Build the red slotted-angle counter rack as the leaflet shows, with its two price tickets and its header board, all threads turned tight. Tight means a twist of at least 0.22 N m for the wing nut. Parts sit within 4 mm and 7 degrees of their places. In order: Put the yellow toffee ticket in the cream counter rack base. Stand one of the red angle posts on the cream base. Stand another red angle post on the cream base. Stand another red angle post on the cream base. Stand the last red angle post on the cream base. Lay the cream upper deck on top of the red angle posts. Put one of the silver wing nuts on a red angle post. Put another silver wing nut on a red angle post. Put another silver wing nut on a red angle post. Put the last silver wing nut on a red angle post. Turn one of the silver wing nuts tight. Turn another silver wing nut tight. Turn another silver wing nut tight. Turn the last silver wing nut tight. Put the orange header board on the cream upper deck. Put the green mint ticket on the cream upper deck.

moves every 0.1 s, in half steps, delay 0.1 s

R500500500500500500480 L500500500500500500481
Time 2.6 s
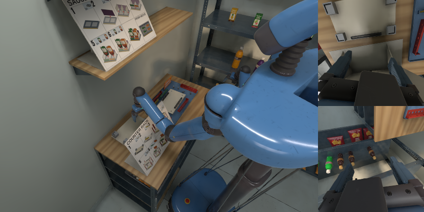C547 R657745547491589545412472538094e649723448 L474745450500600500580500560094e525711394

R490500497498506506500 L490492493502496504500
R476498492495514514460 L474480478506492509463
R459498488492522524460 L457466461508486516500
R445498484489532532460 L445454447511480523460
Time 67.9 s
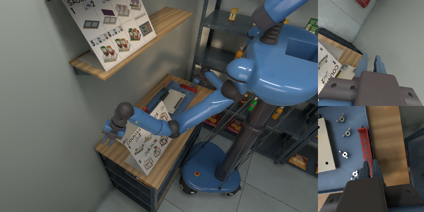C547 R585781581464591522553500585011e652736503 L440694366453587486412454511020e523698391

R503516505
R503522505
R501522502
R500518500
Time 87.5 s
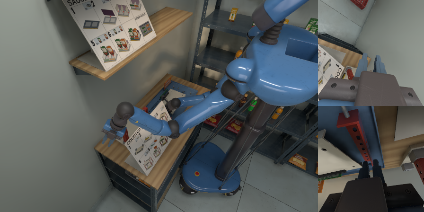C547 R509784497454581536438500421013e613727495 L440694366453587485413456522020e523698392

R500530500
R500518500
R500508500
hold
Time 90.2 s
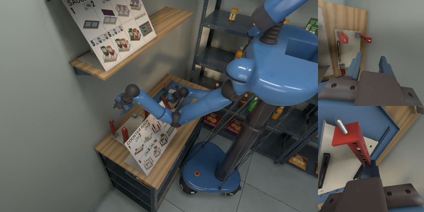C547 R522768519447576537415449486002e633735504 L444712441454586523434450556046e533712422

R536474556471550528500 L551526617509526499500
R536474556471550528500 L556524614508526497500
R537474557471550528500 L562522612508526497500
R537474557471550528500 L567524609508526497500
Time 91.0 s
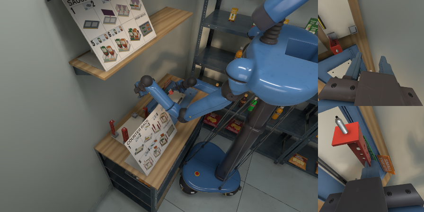C547 R539757545447571545469433568002e646736506 L474723493473584548459445573046e548721436

R525484536481532519500 L595520589508526495500
R518486524485524514500 L599520584508526495500
R510492512493514507500 L605520578507526493500
L608520571507528493500
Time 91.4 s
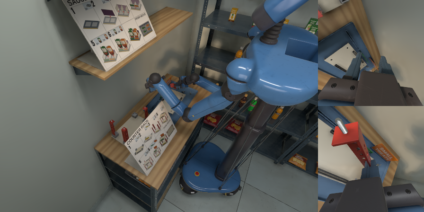C547 R543754551447571547489439579002e648736505 L493727510485582556470443576046e557724440

L610518565507528493500
L614518560507526493500
L612516552505524492500
L602514541505522492500
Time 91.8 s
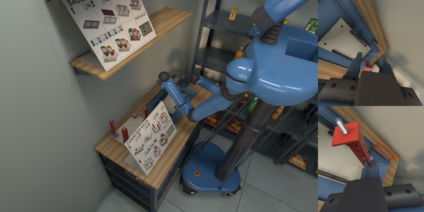C547 R543754551448571548489439579002e648736505 L520732526503579561484440578046e567728441

L583510530504518495500
R500498500 L560506519504514495500
L531502508
hold
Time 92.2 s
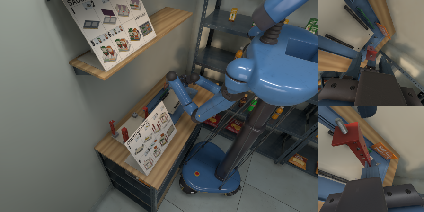C547 R543754551448571548489439579002e648736505 L534734530512577562490439578046e571729441

L500500500
hold
L500500500
L500508507500502500500
L498518516501502497500
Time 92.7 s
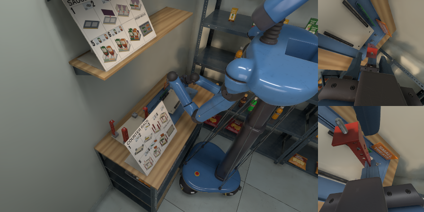C547 R543754551448571548489439579002e648736505 L534734531512577562490439578046e571729441

L501526523
L503528524
L506524520
L504518514
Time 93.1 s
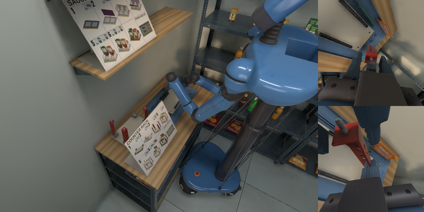C547 R543754551448571548489439579002e648736505 L535741536514577562490439578046e571729442

hold
hold
L502500499500500500460
L502500499500500500460
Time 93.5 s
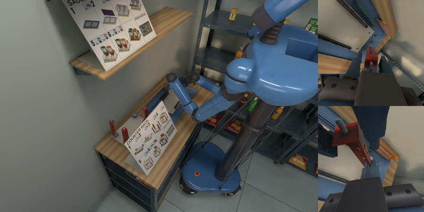C547 R543754551448571548489439579002e648736506 L535742537514577562490439578046e572729442

L500500500500500500460
hold
L500498500500500500463
hold
hold
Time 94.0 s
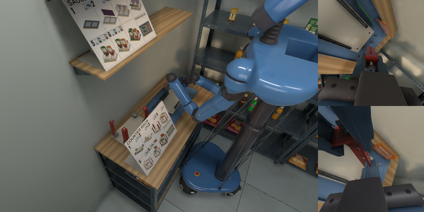C547 R543754551448571548489439579002e648736505 L535742537513577562489439578028e572729442

hold
hold
hold
R500500500500500500510
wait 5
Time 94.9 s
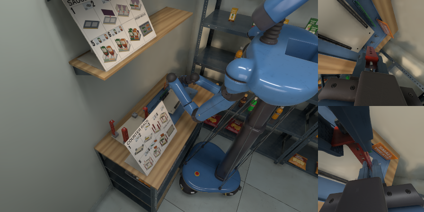C547 R543754551448571548489439579012e648736506 L535742537513577562490439579028e572729442

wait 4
R506490494
R512482490
R520478487
R527476487498502501500
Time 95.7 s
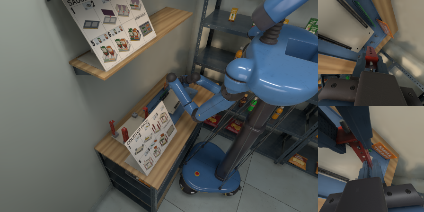C547 R545751550448571548489439579012e649736505 L535742537513577562490439578028e572729442

R540480496496508500500
R554490510493514500500 L499498498
R567502531488520500500 L482498490498504504500
R577514546483526499500 L462500477494508509500
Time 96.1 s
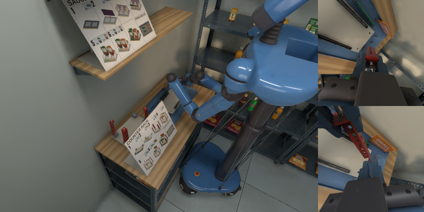C547 R556749552452573548497444583012e656736503 L533742536513578561491439579028e571728443

R586524556480530499500 L440500465488512515500
R590530563480532499500 L423498457486514519500
R593532564480534499500 L410498449482516521500
R592530562480534499500 L401496442481518522500
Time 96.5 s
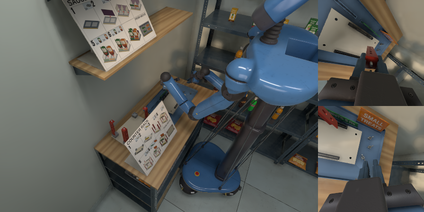C547 R576755565464581546518457589012e661736499 L517742527509586551507448585028e563725445

R593530564478534500500 L396496438481520522500
R592532562480534499500 L396496438480520525500
R586528556483530499500 L396494438480520525500
R575524550484526501500 L396494438479520523500
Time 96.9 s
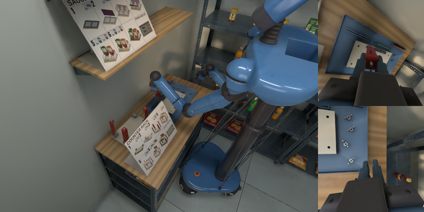C547 R596762578474588541539471587012e658736495 L494741513500593537529465589028e552719446

R561518539487522499500 L396494438479520523500
R544514528492516498500 L397494440480518525500
R523508514494510499500 L400496441482518524500
R508500505 L406498442482518521500
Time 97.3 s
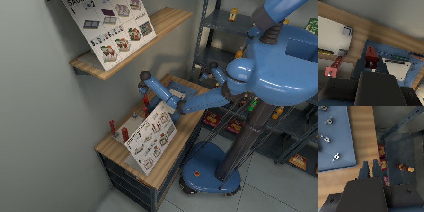C547 R606765585479591536550478584012e655736497 L469741498487597521548487587028e542712446

L419502452484516520500
L438506463488512515500
L462510477492508510500
L480512487494504506500
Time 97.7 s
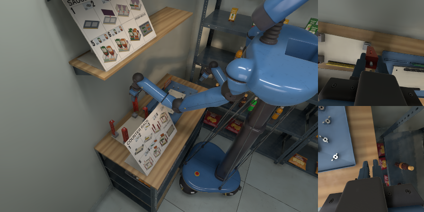C547 R606765585479591537550478584012e655736497 L457743491479597515556499583028e537708445

L492506495
hold
hold
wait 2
L500502500
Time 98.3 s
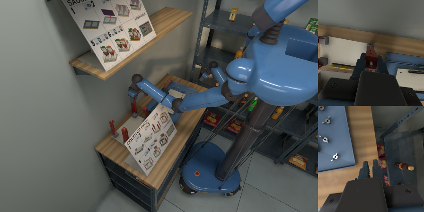C547 R606765585479591537550478584012e655736497 L456743491479597514556500583028e536708445

L502504499500502500500
L502508499
L500508500
L500508500
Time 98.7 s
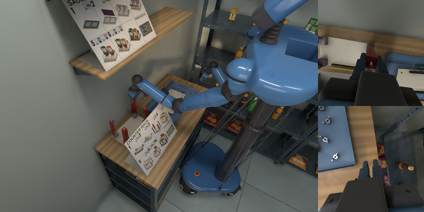C547 R606765585479591537550478584012e655736497 L456745491479597514557500582028e537709445

L502508499
L502510499
L500510500
L500508500
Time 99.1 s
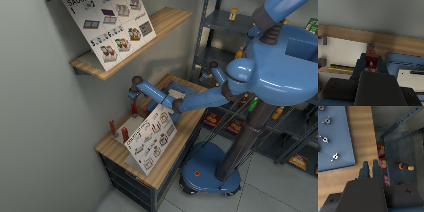C547 R606765585479591537550478584012e655736497 L456748490479597514557500582028e537709444

L500508500
L500510500
L502510499
L502508499
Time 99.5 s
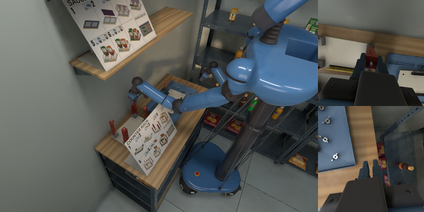C547 R606765585479591537550478584012e655736497 L456750490479597514557500582028e538710444

L500508500
L500508500
L500508500
L500508500
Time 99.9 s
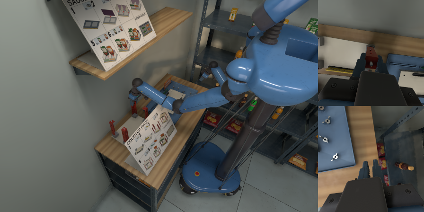C547 R606765585479591537550478584012e655736497 L456753490479597514557500582028e538710444

L500508500
L500506500
hold
hold
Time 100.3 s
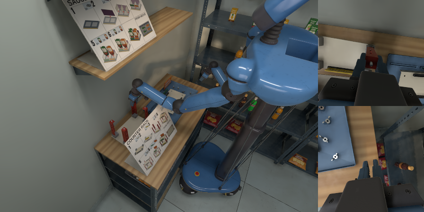C547 R606765585479591537550478584012e655736497 L456753490479597514557500582028e538710444

hold
L500504500500500500514
L500500500
hold
hold
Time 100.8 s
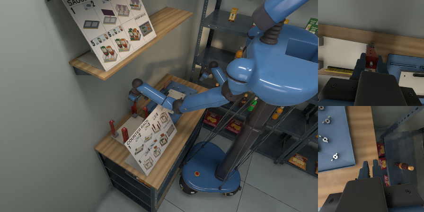C547 R606765585479591537550478584012e655736497 L456753491479597514557500583028e538710444

hold
hold
hold
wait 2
R482504483498486501504 L503488498
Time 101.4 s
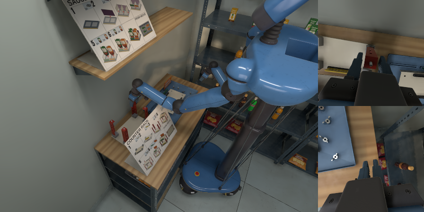C547 R606765585479591537550478584012e655736497 L456753491479597514557500582042e538710444

R461508466497472502507 L507476496
R443510449492458503500 L508464495
R430510436489446502504 L511456495500502500500
R420512423488438503500 L523454506498510501500
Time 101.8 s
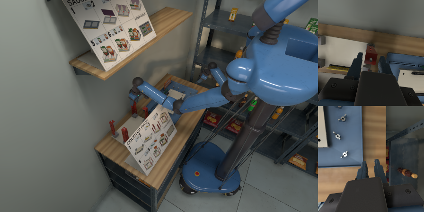C547 R594767574469592524523483596023e656736497 L458746490479597514557500582042e538710444

R415514416487432506503 L535458521497520499496
R414514415487430506500 L552472540496532498500
R416514414486430504500 L566486558496544498492
R416514414486430504500 L577504572495554496500
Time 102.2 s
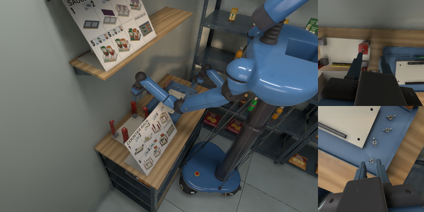C547 R575770556461592497473492596026e653736503 L469739498483597517575502567042e542711447

R419514414486430504500 L584518579495560496488
R420512413486430504500 L587534580496562498500
R423512417487434506500 L587544580497562499496
R436516430489444505500 L584548579499562498500
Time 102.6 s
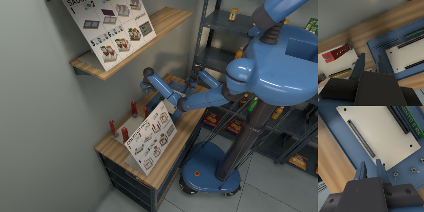C547 R558773537467589469429498570026e642736511 L488746515492598519597502526026e549713453

R452518443491454504500 L583552577499560498500
R468518461492470503500 L581556574499556498500
R481516479497484502500 L580562572501554497500
R495510492498492501500 L575568568502550496500
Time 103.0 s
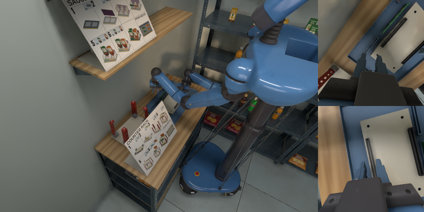C547 R550777528475587458414500552026e634734514 L503757530501598519599501487026e555713460

R499502498 L568572561502546499500
L556570550502538499500
L543562537502528499500
L526546522503516501500
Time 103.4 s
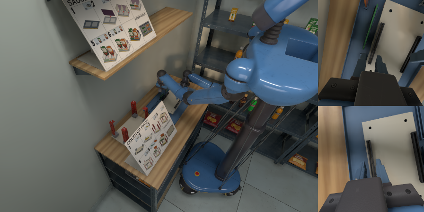C547 R550778528475587457413500549026e634734514 L518774543510598518589500454026e557709467

L514532510503508501500
L506516506
L501504502500502500500
hold
